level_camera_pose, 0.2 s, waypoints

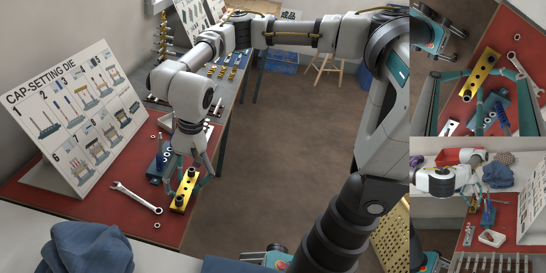R 2 579 531, 0 100 0, -97 0 25, 49, tips 0 -23 198, 26 22 200, -27 23 199. Base. Camera 597, 6 60 80, 100 -9 0
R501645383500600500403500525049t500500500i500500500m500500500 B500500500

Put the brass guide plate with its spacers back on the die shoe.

R500645383500600500403500525034t500525491i500485499m499486499
